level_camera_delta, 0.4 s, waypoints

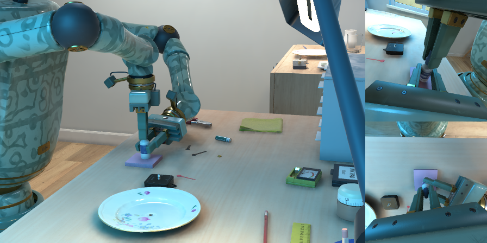R -109 399 1283, 0 100 1, 7 -1 100, 15. L -106 436 1283, -52 30 -80, -84 0 55, 24. Camera 477, -1 28 96, 100 2 0

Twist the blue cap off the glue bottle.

R500497501500411500485 L501501500501501500498
